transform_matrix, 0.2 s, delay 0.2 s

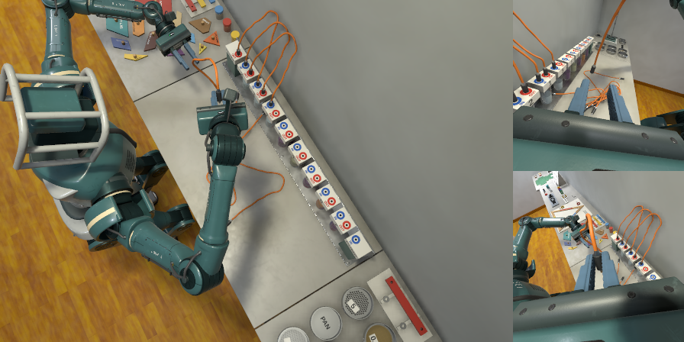R 415 -116 559, 29 81 -51, 94 -35 -1, 13. L 442 175 272, 17 -96 -20, -99 -17 -1, 30. Base. Camera 249 -540 1429, 17 23 -96, 88 -48 4
right matrix: 0.186 0.938 0.292 0.415 0.473 -0.346 0.811 -0.116 0.861 -0.013 -0.508 0.559; gripper: 0.013
left matrix: 0.029 -0.986 0.165 0.442 -0.202 -0.168 -0.965 0.175 0.979 -0.005 -0.204 0.272; gripper: 0.030
base: 0.000 0.000 0.000

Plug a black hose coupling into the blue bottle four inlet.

right matrix: 0.183 0.935 0.303 0.405 0.467 -0.354 0.810 -0.126 0.865 -0.007 -0.502 0.571; gripper: 0.000
left matrix: 0.030 -0.986 0.166 0.442 -0.203 -0.168 -0.965 0.175 0.979 -0.005 -0.205 0.272
